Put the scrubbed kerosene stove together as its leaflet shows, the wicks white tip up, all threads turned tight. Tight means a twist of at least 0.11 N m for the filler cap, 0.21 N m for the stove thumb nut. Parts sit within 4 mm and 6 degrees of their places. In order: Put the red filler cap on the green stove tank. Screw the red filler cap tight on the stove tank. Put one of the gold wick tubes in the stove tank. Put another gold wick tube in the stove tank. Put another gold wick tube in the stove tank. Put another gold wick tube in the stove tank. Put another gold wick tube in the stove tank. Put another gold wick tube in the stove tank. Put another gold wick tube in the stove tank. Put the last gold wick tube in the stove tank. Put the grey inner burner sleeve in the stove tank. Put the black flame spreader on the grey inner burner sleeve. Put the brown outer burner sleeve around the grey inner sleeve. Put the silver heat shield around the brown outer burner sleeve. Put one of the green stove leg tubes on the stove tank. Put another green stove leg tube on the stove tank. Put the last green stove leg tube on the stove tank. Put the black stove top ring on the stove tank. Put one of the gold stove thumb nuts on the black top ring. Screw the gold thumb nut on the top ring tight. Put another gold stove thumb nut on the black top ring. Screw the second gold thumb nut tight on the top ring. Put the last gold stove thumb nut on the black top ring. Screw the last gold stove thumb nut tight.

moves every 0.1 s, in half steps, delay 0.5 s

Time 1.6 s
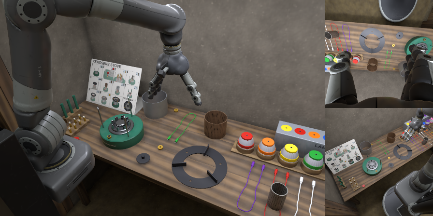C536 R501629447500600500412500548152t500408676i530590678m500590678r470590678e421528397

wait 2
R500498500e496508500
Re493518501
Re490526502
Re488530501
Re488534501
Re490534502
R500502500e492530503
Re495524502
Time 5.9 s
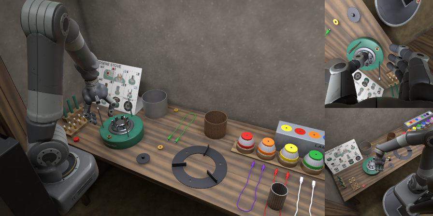C536 R409679490500600499406500467054t500459675i530536678m500536678r470536678e420544418

R423560537500474500500
R423560537500474500500
R426560536502474501500
R429562534502474501500
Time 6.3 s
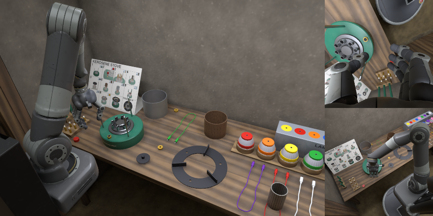C536 R393690498500600500411500454055t500460676i530538678m500538678r470538678e424553438

R433564531502476501500
R444560527502484501500
R458552521502490501500
R476544512502494501500
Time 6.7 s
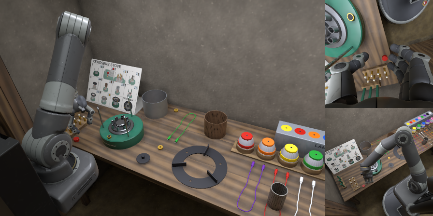C536 R374705507500600499423499436056t500459676i530539678m500539678r470539678e420565457

R488536505
R495522502502498501500
R499508502
R502502501
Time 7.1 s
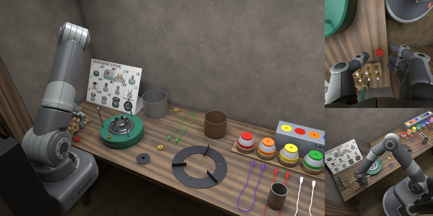C536 R361717513500600499434499425056t500459676i530539678m500539678r470539678e411578472

hold
hold
hold
R503520499t500508500i500492500m500492500r500492500
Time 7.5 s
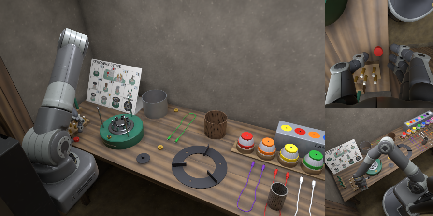C536 R355727516500600499437500422056t500459676i530539678m500539678r470539678e408584477

R504538500t500512500i500489500m500489500r500489500
R504538502t500512500i500489500m500489500r500489500
R502526501t500504500i500498500m500498500r500498500
R501514498t500503499i500499500m500499500r500499500
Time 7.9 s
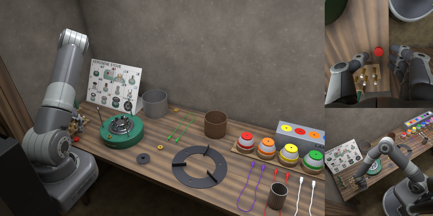C536 R356727516500600500437500422056t500459676i530539678m500539678r470539678e408584477

Rt500503500i500498500m500498500r500498500
Rt500504500i500496500m500496500r500496500
Ri500496500m500496500r500496500
Rt500503500i500496500m500496500r500496500
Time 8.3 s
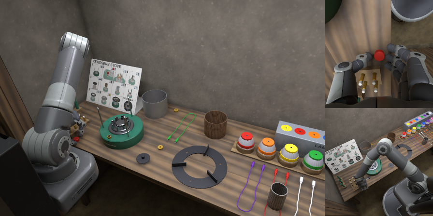C536 R356733516500600500437500422037t500469676i530529678m500529678r470529678e407587479

Rt500502500i500501500m500499500r500501500
Rt500505499i500499500m500498500r500499500
Rt500509497i500498499m500497499r500498499
Rm500496499
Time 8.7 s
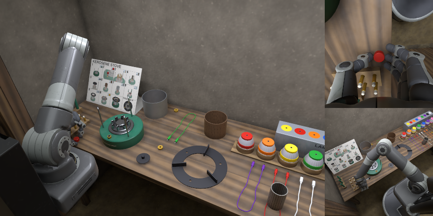C536 R356735516500600500437500422031t500472675i530527678m500527678r470527678e406588480

Rt500508497i500496499m500494498r500496499
R500498500t500506498m500492498
R500480500
R500458500500502500500
R504430500499506502500t500506499e523460471
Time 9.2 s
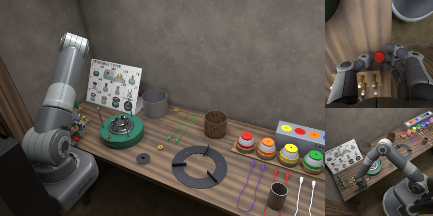C536 R356735516500600500437500422027t500475675i530524677m500526678r470524677e406588480

R508412497499510502500e529448461
R518404496499516502500e530440450
R527404491497520501500e529440443
R542410488497522501500e532440438
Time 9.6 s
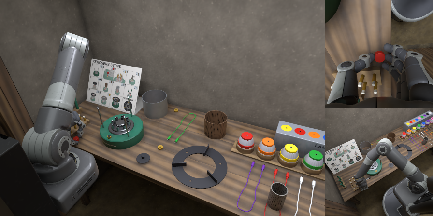C536 R356733516500600500437500422026t500477674i530521677m500527678r470521677e407587479

R556418483497526501500t500505499m500491498e533442434
R572434478497530501500t500504499e534448432
R584450475497530501500e535456430
R592474473497530501500t500504499m500492498e535468439
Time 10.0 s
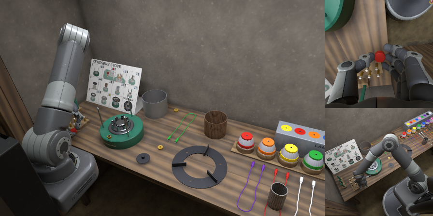C536 R358718516499600500433499426026t500477675i530520677m500527678r470520677e412576470

R597494473499532502500t500503499m500493498e534478450
R597514473499532502500i500500501r500500501e532488463
R592530473498532499500i500501501r500501501e531498475
R585544474498532499500t500503499m500492498e529508488
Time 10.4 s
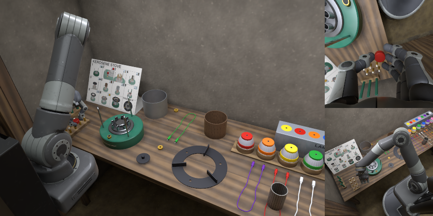C536 R370697512498600499419498442027t500477675i530520677m500527678r470520677e419563456

R574554477499532502500t500502499m500494498e527514500
R558558482499526502500m500494499e525518513
R539556489500518500500t500502500i500501500r500501500e520522522
R521548495500510500500
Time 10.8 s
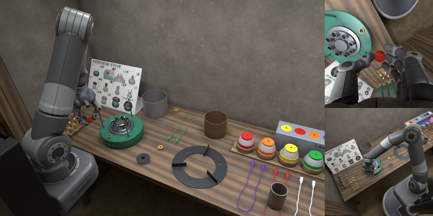C536 R391695506496600499407496463027t500476675i530520677m500527678r470520677e427557444

R508538497t500503499m500494498
R503522499t500504499
R500508500
R498502499
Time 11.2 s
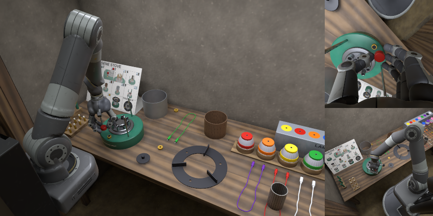C536 R407706501495600499401495485027t500476675i530521677m500526678r470521677e434560444

hold
hold
hold
R500504500500500496500
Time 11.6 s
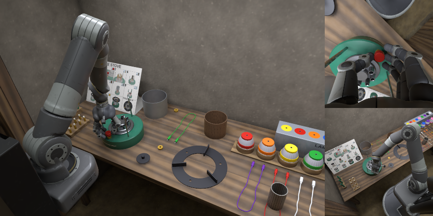C536 R410714500495600499401495489027t500475676i530522677m500526678r470522677e436565448

R502508501497500492500
R499514502
R500518500
R501518498
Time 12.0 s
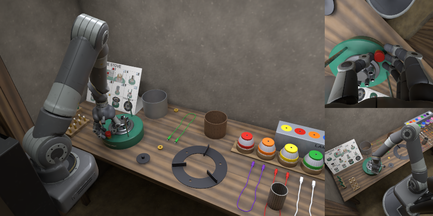C536 R410714500495600499401495489027t500475676i530522677m500526678r470522677e436565448

R500514500
hold
hold
hold
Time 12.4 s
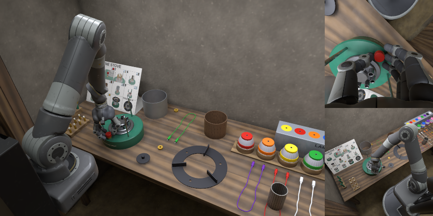C536 R410717501499600498401498489027t500475676i530522677m500526678r470522677e433565451

Rt500503499m500496499
R500500500t500501500m500499500
R500492500t500499500i500501500m500501500r500501500
R498486499t500498500i500503500m500502500r500503500
R498478499t500497500i500504500m500503500r500504500
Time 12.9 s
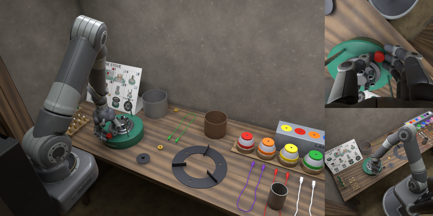C536 R410719501499600498401498489027t500475676i530522677m500525678r470522677e433567453

R500474500t500496500i500504500m500503500r500504500
R500484500i500503500m500501500r500503500
Ri500503501r500503501
hold
hold
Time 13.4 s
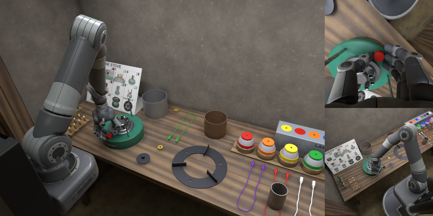C536 R410717501499600498401498489030t500473676i530523677m500527678r470523677e433566452

R498500499501472498500t500505500i500496500m500496500r500496500
R496500500503446499500t500513500i500487500m500488500r500487500
R496500500502436501500t500513500m500488500
R500500500502440501500t500503499i500498499m500498499r500498499
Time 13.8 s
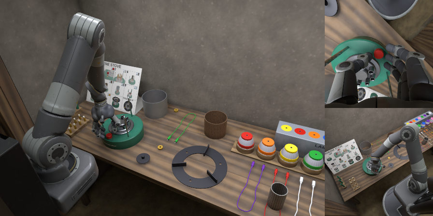C536 R410713500499600498401498489035t500470676i530527678m500529678r470527678e433564449

R500502500502462501500t500509496i500495498m500495498r500495498
R501502498t500503499i500498500m500499500r500498500
Rt500509497i500494499m500495499r500494499
Rt500513496i500493498m500493498r500493498
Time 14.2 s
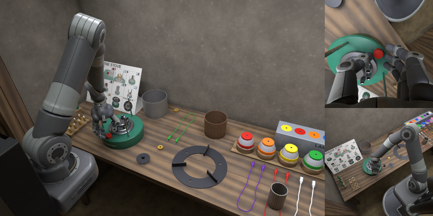C536 R409713500499600498403499475031t500472676i530526678m500527678r470526678e434564449

Rt500515494i500492497m500492497r500492497
R500502500t500495503i500502501m500500501r500502501
R500508500m500502502
R500514500
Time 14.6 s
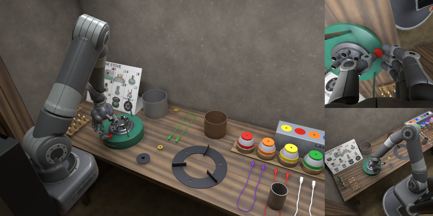C536 R409714500499600500418499443010t500483674i530516677m500517677r470516677e436565448

R500510500
Rt500495502
R500508500t500495502
Rt500494502
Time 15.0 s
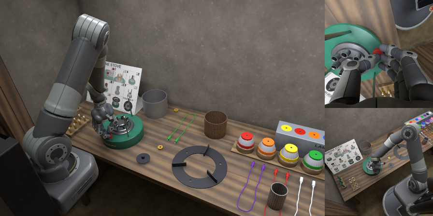C536 R409714500499600500418499443000t500493672i530510676m500513676r470510676e436565448

R500508500500506500500t500493502
R499508502500544500500t500493503
R501508503499586502500t500492503
R502508501499606502500t500492504
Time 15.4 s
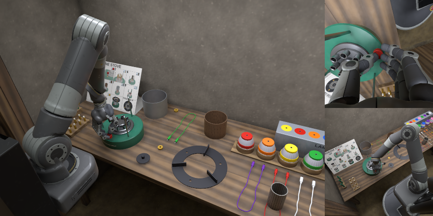C536 R409714500499600500418499443004t500487674i530514678m500515678r470514678e436565449

R503508499499610502500t500492504
R503508499499612502500t500491504
R504510497499612502500t500491504
R504510497500614500500t500490504
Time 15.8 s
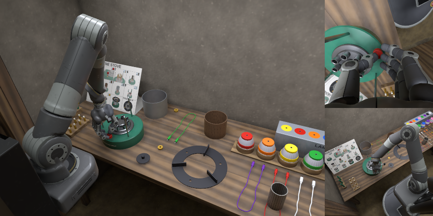C536 R409715501500600500411500455005t500486674i530514678m500515678r470514678e434565449

R502510496500614500500
R503510495499612502500
R503510495499612502500t500489504
R503510495500612500500
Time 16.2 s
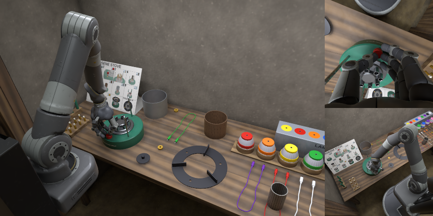C536 R409714501499600501406499534006t500486675i530514678m500515678r470514678e427562451

R501510494500612500500t500488505
R501510494499614502500t500487505
R501510494499614502500
R499510493498612499500t500486505
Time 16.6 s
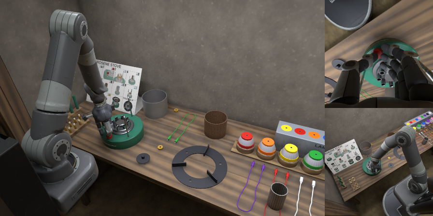C536 R409714502500600501454499589006t500486675i530514678m500515678r470514678e418560452

R496510494498612499500
R496512496500612500500
R499510497501612498500t500495501e461506510
R499504497501612498500t500503499
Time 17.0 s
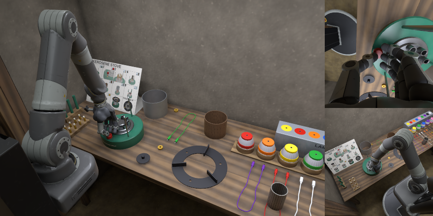C536 R410714502500600501545499589006t500485675i530514678m500515678r470514678e409559453

R497504496500612500500t500507497m500498500
R499504497500612500500t500508497
R499504497500612500500t500508497
R499504497500612500500t500508497m500497500
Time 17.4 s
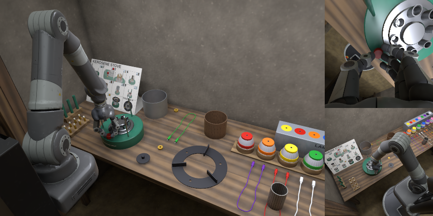C536 R410715501500600500594500535015t500477679i530514678m500516678r470514678e400559455

R499504497500612500500t500506498m500498500
R498504499500612500500t500507497i500498499m500498499r500498499
R498504499500606500500t500507498m500497499
R500498500498570499500
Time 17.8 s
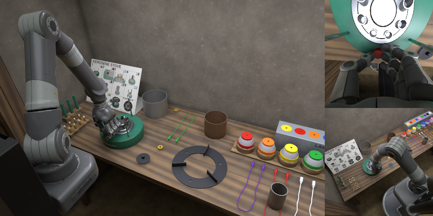C536 R410715501501600500589499454016t500477678i530514678m500516678r470514678e391560456

R501492498498522499500
R501492498500462500500e522486491
R501496498500414500500t500498501i500502501m500501500r500502501
R504500502500394500500
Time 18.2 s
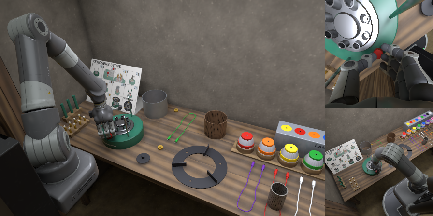C536 R410715500500600500524500403010t500482676i530514678m500515678r470514678e381562458

R502500501500390500500
R500500500500390500500
R500500500499388502500
R502500501499390502500t500499500
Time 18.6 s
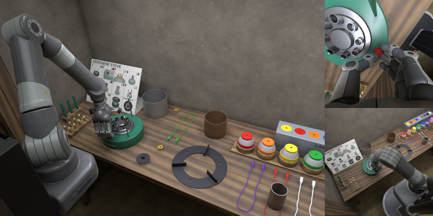C536 R409714500500600499488499401003t500487675i530513677m500513678r470513677e378562457

R501500503500390500500
R500500500500390500500
R500502500500390500500
R500502500500390500500
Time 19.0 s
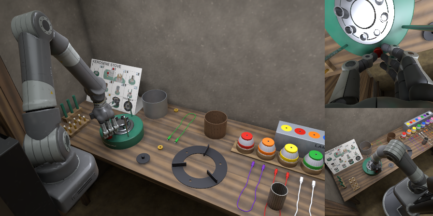C536 R410714500501600500571499429007t500484676i530514678m500515678r470514678e388559456

R499500502500390500500
R499500502499392502500
R500502500499390502500
R500502500500390500500
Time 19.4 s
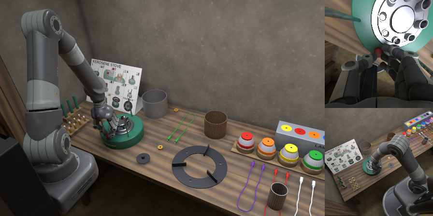C536 R410714501501600500600499496008t500484676i530514678m500515678r470514678e397558454

R498500499500390500500
R498500499500390500500
R500502500500390500500
R500502500500390500500
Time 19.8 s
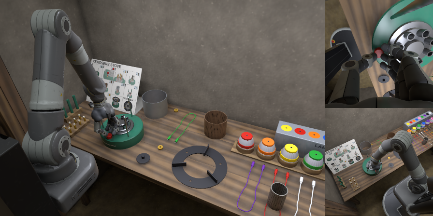C536 R410714501501600501562499579008t500483676i530514678m500515678r470514678e406558453

R498500499500390500500
R499500497500390500500e551512492
R499502497497390501500
R501502498498390499500
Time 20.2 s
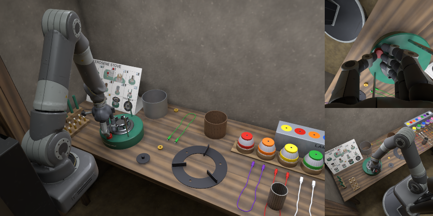C536 R409714501500600501492499600008t500483676i530514678m500515678r470514678e414559452

R500502500500390500500
R500500500500390500500
R501502498500396500500
R500508500500434500500
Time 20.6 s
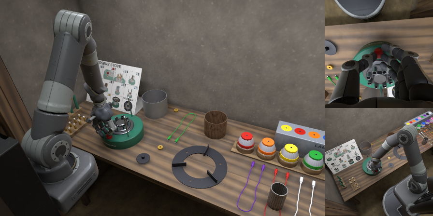C536 R409714501499600501414499552008t500483676i530514678m500515678r470514678e424561450

R498514499500476500500
R500510500
Rm500499500
R500506500
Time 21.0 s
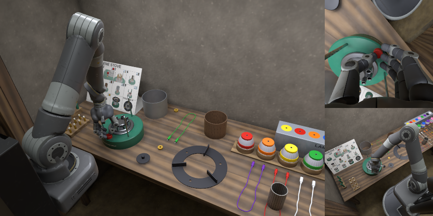C536 R409714501500600500405499470008t500483676i530515678m500515678r470514678e433564449

R500506500499500502500
hold
Rt500499501
R498506499500506500500m500498500
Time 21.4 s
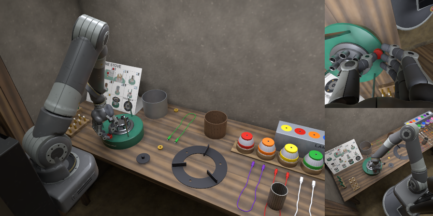C536 R409715501500600500418500443008t500484675i530515678m500515678r470514678e436566450

R498506499500542500500
R500506500499584502500
R500506500499606502500
R500506500500612500500m500498499
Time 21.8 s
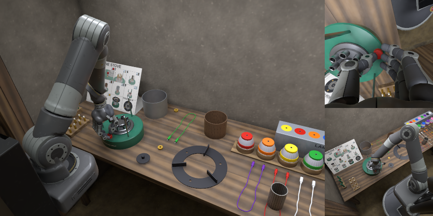C536 R409715501499600500418499443008t500484675i530515678m500516678r470514678e436566450

R500506500500612500500
R501506498499614502500t500498501
R503506499499614502500m500497499
R503506499500614500500
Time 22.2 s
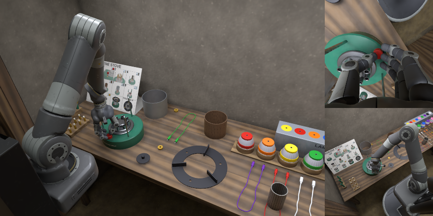C536 R409715501499600500405499470008t500484676i530515678m500515679r470514678e433564450

R501506498500614500500
R501506498500614500500
R502506496500614500500
R502506496500614500500m500496498
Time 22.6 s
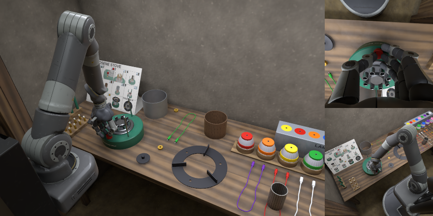C536 R409715501499600501414499551008t500484676i530515678m500516678r470514678e424562452

R502506496500614500500t500497501m500495498
R502506496500614500500t500496502
R502506496500614500500
R500506496500614500500
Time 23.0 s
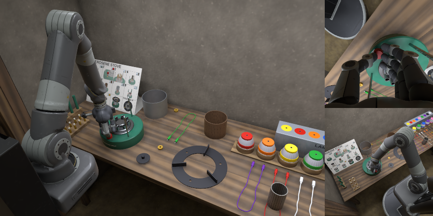C536 R409715501500600501491499600008t500484675i530515678m500516678r470514678e415560453

R500506496500614500500t500496502m500494498
R500506496500614500500
R498506495500614500500
R497506496498614499500
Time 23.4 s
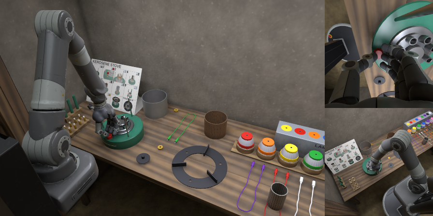C536 R410715501501600501569499573008t500484675i530515678m500516678r470514678e406559455

R497506496498614499500t500496501m500494498e457510510
R496508498498614499500
R498508499500612500500
R498506499501612498500
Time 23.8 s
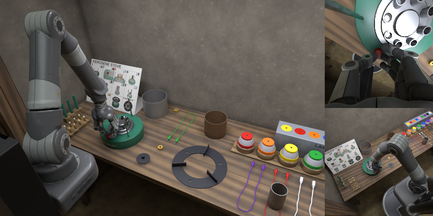C536 R410715501501600500600500496008t500484676i530514678m500515678r470514678e398559456

R497506501499614497500
R497506501498612499500
R499500502500576500500t500498502
R501494503
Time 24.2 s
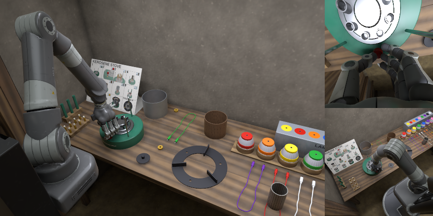C536 R410716500500600499571499430008t500483676i530514678m500515678r470514678e389560457

R504492502500474500500t500499501m500497499
R502496501498426499500t500502499m500501500
R502500501500404500500m500504501
R501500503500398500500
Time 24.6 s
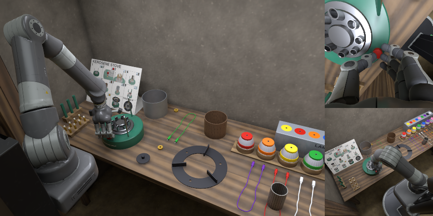C536 R409715500500600499489499401008t500482676i530515678m500513678r470514678e378563458

R500500500500398500500t500502499m500503501
R500500500500400500500
R502500501500400500500e548490493
R502500501500398500500
